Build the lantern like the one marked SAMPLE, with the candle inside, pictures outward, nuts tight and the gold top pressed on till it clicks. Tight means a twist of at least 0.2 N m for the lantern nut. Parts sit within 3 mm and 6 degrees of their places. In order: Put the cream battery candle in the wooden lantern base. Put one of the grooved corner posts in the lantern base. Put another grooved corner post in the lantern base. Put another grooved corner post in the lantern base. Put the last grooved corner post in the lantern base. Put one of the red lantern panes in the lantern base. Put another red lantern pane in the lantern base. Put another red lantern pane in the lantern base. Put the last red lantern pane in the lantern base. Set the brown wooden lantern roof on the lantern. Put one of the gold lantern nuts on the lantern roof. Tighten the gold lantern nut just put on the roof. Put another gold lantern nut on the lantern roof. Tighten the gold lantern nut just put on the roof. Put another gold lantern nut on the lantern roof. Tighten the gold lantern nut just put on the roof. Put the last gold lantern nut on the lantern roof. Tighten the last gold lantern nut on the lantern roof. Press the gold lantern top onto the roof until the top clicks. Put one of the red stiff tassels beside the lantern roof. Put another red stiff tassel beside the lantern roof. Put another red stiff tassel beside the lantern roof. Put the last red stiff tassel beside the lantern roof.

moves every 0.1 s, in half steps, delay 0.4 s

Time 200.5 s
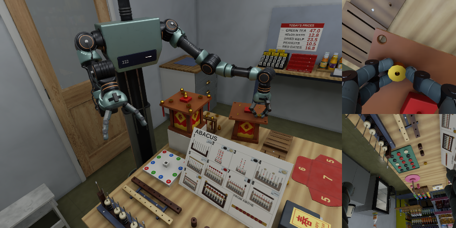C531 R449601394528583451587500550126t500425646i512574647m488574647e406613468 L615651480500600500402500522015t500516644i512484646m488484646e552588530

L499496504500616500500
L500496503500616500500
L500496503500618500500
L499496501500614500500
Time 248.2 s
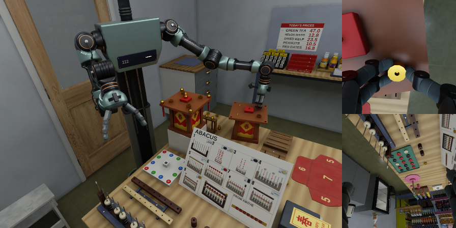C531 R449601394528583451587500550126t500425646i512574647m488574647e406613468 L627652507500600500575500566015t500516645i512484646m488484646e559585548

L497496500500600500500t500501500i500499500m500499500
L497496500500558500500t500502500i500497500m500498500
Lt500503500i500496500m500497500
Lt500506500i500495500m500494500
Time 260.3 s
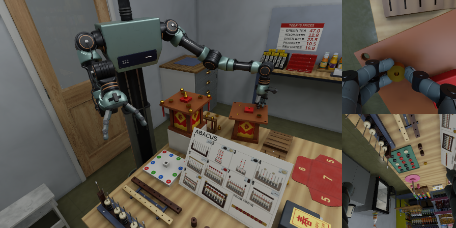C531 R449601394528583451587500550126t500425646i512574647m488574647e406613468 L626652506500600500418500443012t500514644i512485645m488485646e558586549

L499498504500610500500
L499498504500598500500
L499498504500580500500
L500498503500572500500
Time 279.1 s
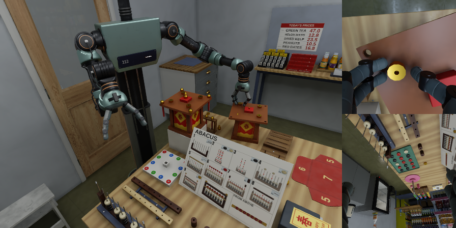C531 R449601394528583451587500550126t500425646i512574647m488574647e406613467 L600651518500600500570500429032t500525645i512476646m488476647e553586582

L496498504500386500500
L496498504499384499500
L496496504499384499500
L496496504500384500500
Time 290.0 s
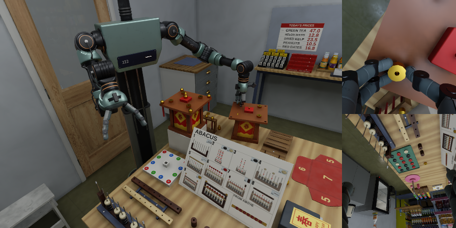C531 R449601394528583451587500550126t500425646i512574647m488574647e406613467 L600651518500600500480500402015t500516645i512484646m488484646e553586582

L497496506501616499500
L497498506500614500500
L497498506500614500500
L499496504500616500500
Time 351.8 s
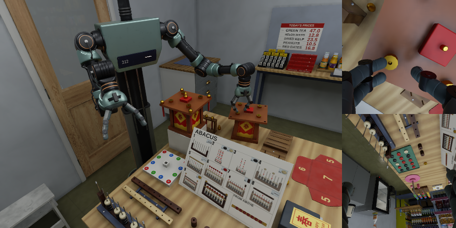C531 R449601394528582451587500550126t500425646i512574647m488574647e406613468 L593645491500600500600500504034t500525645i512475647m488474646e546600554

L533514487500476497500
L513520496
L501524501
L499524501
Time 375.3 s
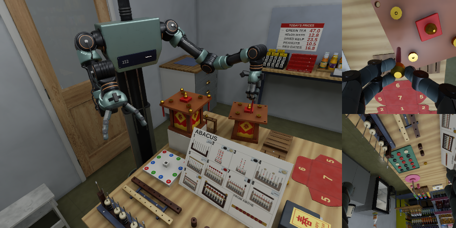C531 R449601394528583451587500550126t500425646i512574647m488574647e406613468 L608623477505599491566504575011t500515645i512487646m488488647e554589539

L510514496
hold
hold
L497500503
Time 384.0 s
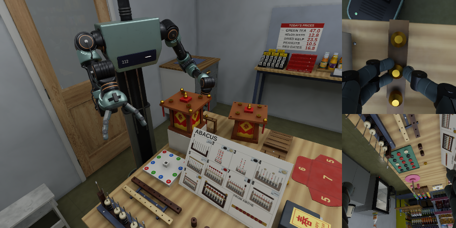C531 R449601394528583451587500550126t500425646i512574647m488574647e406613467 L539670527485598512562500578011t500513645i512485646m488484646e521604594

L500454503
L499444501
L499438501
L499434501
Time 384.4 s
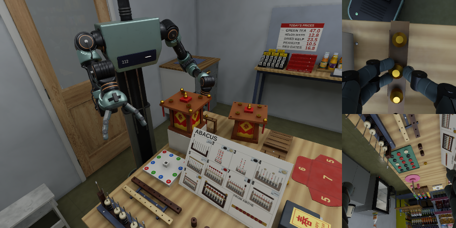C531 R449601394528583451587500550126t500425646i512574647m488574647e406613467 L538667527485598512562500578011t500513645i512485646m488484646e524602596

L500432500500496500500
L510444490500482503500
L521454479500466503500
L541458459499442501500
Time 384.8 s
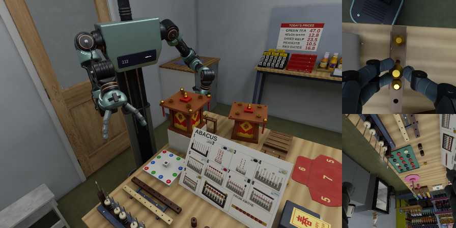C531 R449601394528582451587500550126t500425646i512574647m488574647e406613467 L538655527485598512562500578011t500513645i512485646m488484646e534594598

L557456444499420499500
L567456434499406499500
L572456428497398500500
L572458428497398500500
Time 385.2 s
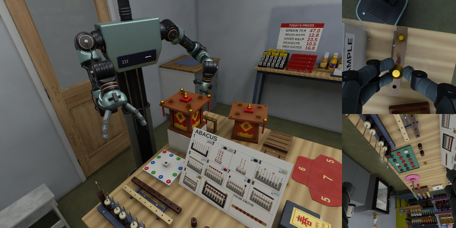C531 R449601394528582451587500550126t500425646i512574647m488574647e406613467 L542644523483598509548500588011t500513645i512485646m488485646e548582597

L569460431499398499500
L565464432499402499500
L561468436499408499500
L551472446499422499500
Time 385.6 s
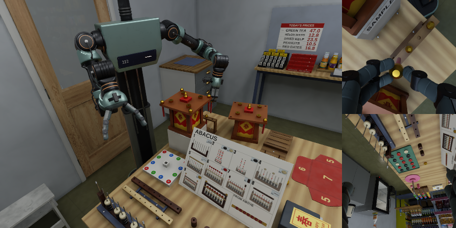C531 R449601394528583451587500550126t500425646i512574647m488574647e406613467 L555636511481598497491501600011t500513645i512485646m488485646e553581591

L541480456499436499500
L526496472500458497500
L511506486500476497500
L503506494
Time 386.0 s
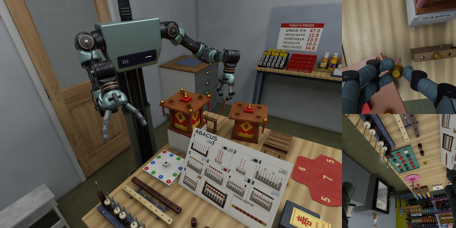C531 R449601394528582451587500550126t500425646i512574647m488574647e406613467 L570629496488598485428502570011t500513645i512485646m488485646e553588579

hold
L497498503500500500500
hold
hold
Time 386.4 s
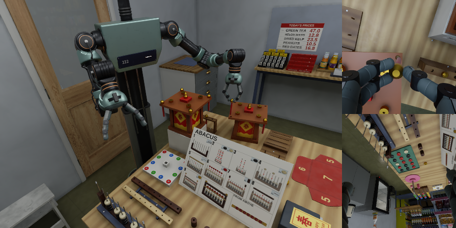C531 R449601394528583451587500550126t500425646i512574647m488574647e406613467 L577628489494598482409502541011t500513645i512485646m488485646e551593571

L494504500500500497500
L493510501500500494500
L493516501
L496522501
L497536500
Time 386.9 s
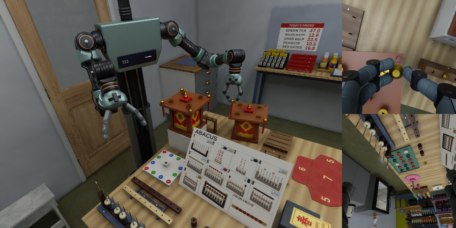C531 R449601394528583451587500550126t500425646i512574647m488574647e406613467 L577628489495598482409503540011t500513645i512485646m488485646e551594570

L497548500
L497562500
L497566503
L497552503
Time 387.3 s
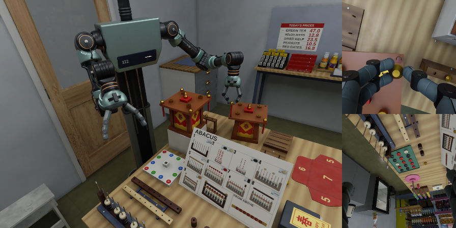C531 R449601394528583451587500550126t500425646i512574647m488574647e406613467 L576633489497598482409505540011t500513645i512485646m488485646e548596570

L497536503
L499524501
L497518500
L497510500
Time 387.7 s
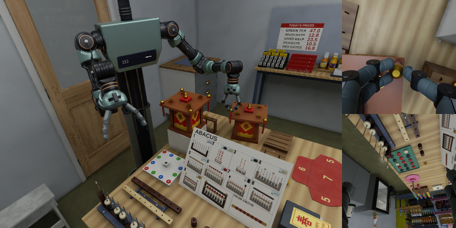C531 R449601394528583451587500550126t500425646i512574647m488574647e406613467 L576644488496598482409504540011t500513645i512485646m488485646e544600570

hold
hold
hold
L497496503t500495498i500505498m500505498
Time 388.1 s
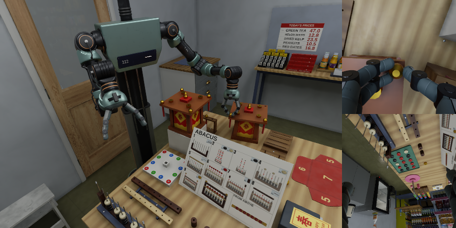C531 R449601394528582451587500550126t500425646i512574647m488574647e406613467 L576651488497598482409504540011t500513645i512485646m488485646e541603569

L497494503t500499500i500501500m500501500
Lt500501500i500498500m500498500
Lt500502500i500497500m500497500
Lt500503500i500497500m500497500
hold
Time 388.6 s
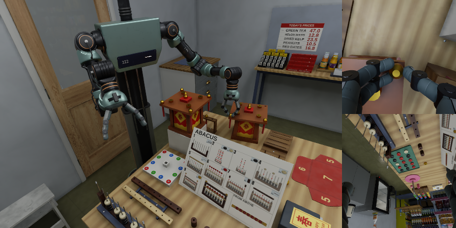C531 R449601394528583451587500550126t500425646i512574647m488574647e406613467 L576651489497598482409505540012t500514645i512485646m488484646e541603569

Lt500503500i500499500
L499492501t500505500i500497500m500497500
L499478501t500505500i500497500
L496466504500502497500i500497500
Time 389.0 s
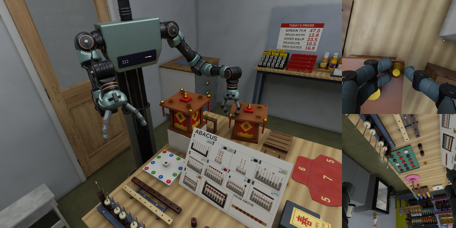C531 R449601394528583451587500550126t500425646i512574647m488574647e406613467 L576651489497598482409505540019t500517646i512482646m488481646e541603569

L486466511501508499500
L476474524504518499500
L462490544508530497500
L450508561511540494500
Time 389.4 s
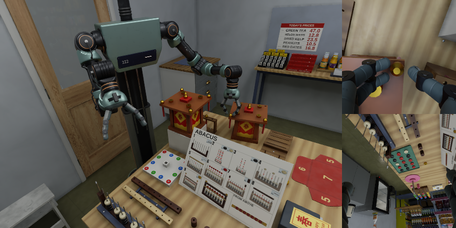C531 R449601394528583451587500550126t500425646i512574647m488574647e406613467 L576648489497598482409505541026t500522646i512479646m488479647e541602569

L438528576514548492500
L429542582517552489500
L422550580518554487500
L421548571517552486500
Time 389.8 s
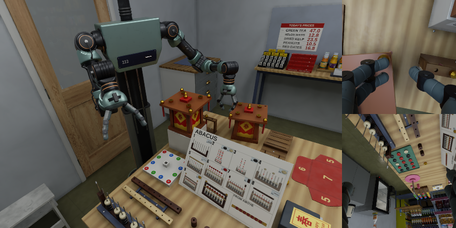C531 R449601394528583451587500550126t500425646i512574647m488574647e406613467 L571645495497599486417505555028t500523646i512478647m488478647e543599575

L429542559514544486500
L445536547510534490500
L467530530506520494500
L483526517504510496500
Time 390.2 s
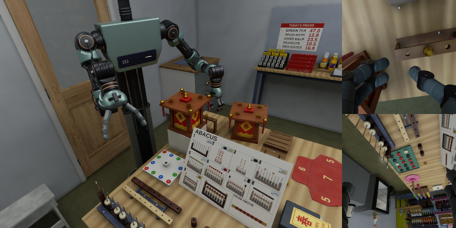C531 R449601394528583451587500550126t500425646i512574647m488574647e406613467 L556654511502600498443502582028t500523646i512478647m488478647e536600588

L493514507501504499500
L497504503
hold
hold
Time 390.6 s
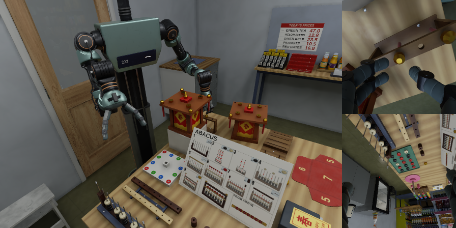C531 R449601394528582451587500550126t500425646i512574647m488574647e406613467 L546661520509600503462500593028t500523646i512478647m488478647e520604594

L497508500
L499518499
L499524499
L500524500500500497500t500495500i500504500m500504500
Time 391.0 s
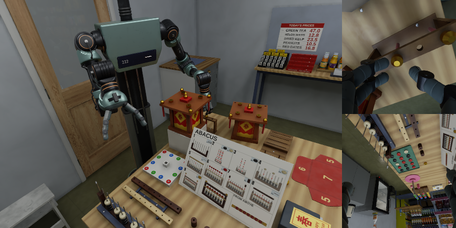C531 R449601394528583451587500550126t500425646i512574647m488574647e406613467 L546663520509599504463500593028t500523646i512478647m488478647e518605594

L499522501t500494500i500505500m500505500
L497518503m500505500
Lt500494500i500505500m500505500
L499502501t500494500i500505500m500505500
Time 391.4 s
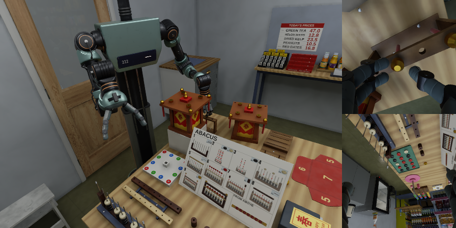C531 R449601394528583451587500550126t500425646i512574647m488574647e406613467 L546667520509599504463500593027t500523646i512478647m488478647e515607593

Lt500494500i500505500m500505500
Lt500497498i500502499m500502499
Lt500492496i500505497m500505497
Lt500488494i500509496m500509496
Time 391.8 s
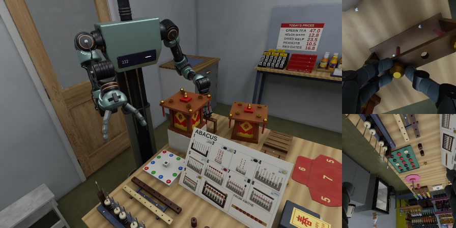C531 R449601394528583451587500550126t500425646i512574647m488574647e406613467 L546670520510599504463500593015t500516646i512484647m488484647e512608592

Lt500487494i500510496m500510496
Li500509497
Lt500488495
hold
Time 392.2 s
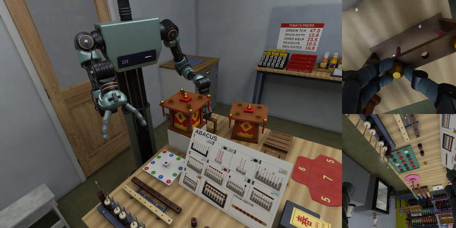C531 R449601394528583451587500550126t500425646i512574647m488574647e406613467 L546670520510599504463500593012t500514645i512485646m488485646e512609592

hold
L499486501
L499474501
L499462501
L499454501
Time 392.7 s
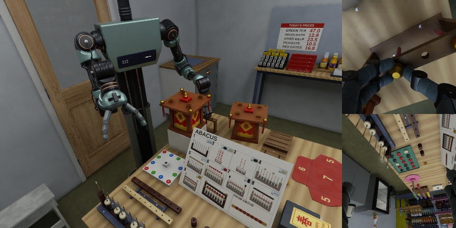C531 R449601394528583451587500550126t500425646i512574647m488574647e406613467 L546670520510599504463500593011t500513645i512485646m488485646e512609592

L499444501
L499436501
L499432501
L501434501
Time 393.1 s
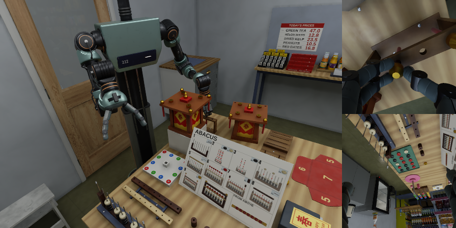C531 R449601394528583451587500550126t500425646i512574647m488574647e406613467 L546665520510599504463500593011t500513645i512485646m488485646e517606594

L516440499501502501500
L537446494
L568444489501504501500
L592440485501508501500
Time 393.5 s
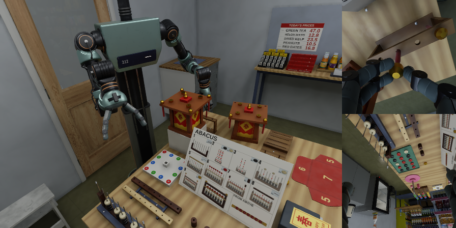C531 R449601394528582451587500550126t500425646i512574647m488574647e406613467 L546652520511599504463500593011t500513645i512485646m488485646e528600596

L606436482500510500500
L610436483500508500500
L612438488500508500500
L613444489497510500500
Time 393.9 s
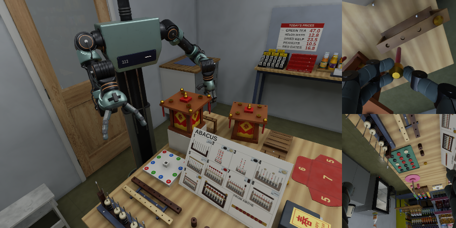C531 R449601394528582451587500550126t500425646i512574647m488574647e406613467 L554642519510599504465499594011t500513645i512485646m488485646e543588595

L616456492499512499500
L619468495499512499500
L622480497499510499500
L626488499497510497500
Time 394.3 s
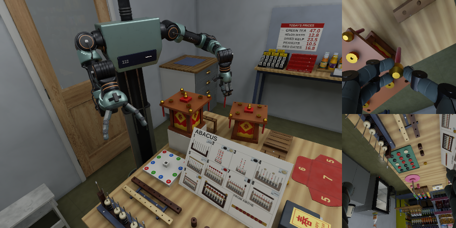C531 R449601394528583451587500550126t500425646i512574647m488574647e406613467 L577629515510599504471499596011t500513645i512485646m488485646e559569591

L622500497499512496500
L620508496499512496500
L607516495499510496500
L586522493499508496500
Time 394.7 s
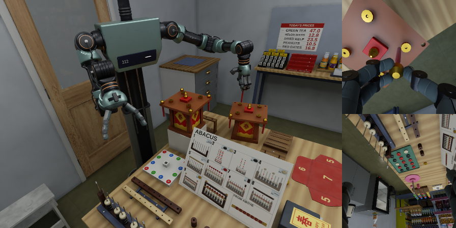C531 R449601394528582451587500550126t500425646i512574647m488574647e406613467 L603622514509600502478500598011t500513645i512485646m488485646e561573583

L557526494500506497500
L530524496500504497500
L510514499
hold
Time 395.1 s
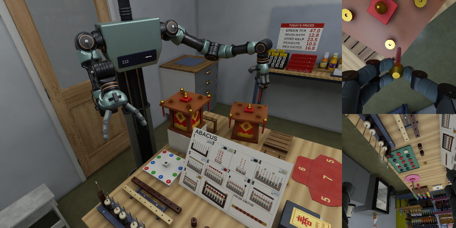C531 R449601394528583451587500550126t500425646i512574647m488574647e406613467 L631624513510599499486503599011t500513645i512485646m488485646e563579561

hold
L494498500501500499500
hold
hold
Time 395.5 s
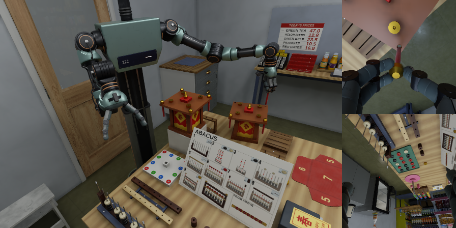C531 R449601394528583451587500550126t500425646i512574647m488574647e406613467 L638628512511599498489503599011t500513645i512485646m488485646e564578555

L496496501
hold
L496500504
L496506504497500500500
